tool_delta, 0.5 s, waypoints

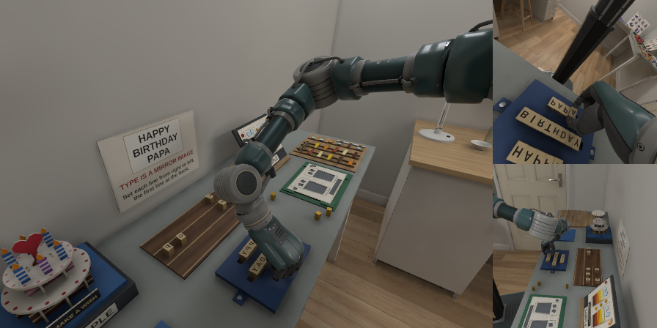R 79 449 337, -1 100 8, 84 5 -54, 8, tips 15 31 124, 15 63 125, 7 45 62, -10 42 56, -22 42 51. Base. Camera 1284, 0 49 87, 100 -1 0

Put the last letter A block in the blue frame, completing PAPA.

R500498505492494500492t501512497i502490497m500499501r500500500l501499500 B500500500
